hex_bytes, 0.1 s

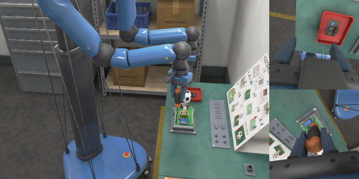R 167 841 1073, -1 100 0, -85 -1 53, 33. L 266 929 1393, 0 100 0, -15 0 -99, 84. Base. Camera 1045, -2 60 80, 100 3 0

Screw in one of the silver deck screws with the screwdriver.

800800800800800800FFE8008008008008008001B0800800800
